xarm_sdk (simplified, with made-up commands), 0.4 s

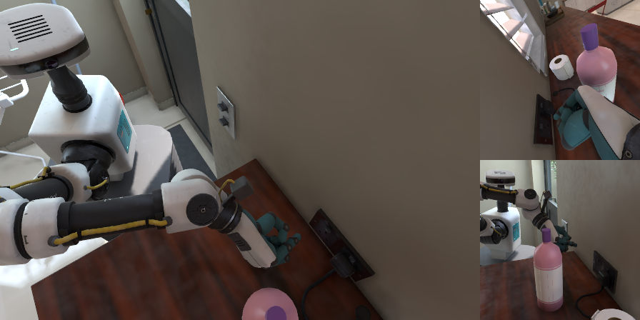R 508 -360 174, 81 26 -52, 14 -96 -26, 0, tips 21 44 80, 18 48 125, 6 44 74, -10 40 66, -22 39 60. Camera 397 -496 709, 2 51 -86, 100 -5 0
arm.set_servo_cartesian([508.2, -359.7, 174.2, -153.6, -54.5, -13.9])
arm.set_gripper_position(0)
arm.move_thumb(20.7, 44.3, 80.1)
arm.move_index(17.6, 47.7, 124.6)
arm.move_middle(6.0, 43.6, 74.5)
arm.move_ring(-10.1, 40.3, 66.4)
arm.move_little(-22.4, 38.8, 59.5)

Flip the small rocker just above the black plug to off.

arm.set_servo_cartesian([591.7, -389.9, 143.5, -141.7, -56.5, -21.4])
arm.move_thumb(20.6, 44.5, 80.0)
arm.move_index(17.3, 48.2, 124.3)
arm.move_middle(6.1, 43.3, 75.3)
arm.move_ring(-10.1, 40.3, 66.3)
arm.move_little(-22.1, 38.3, 60.1)
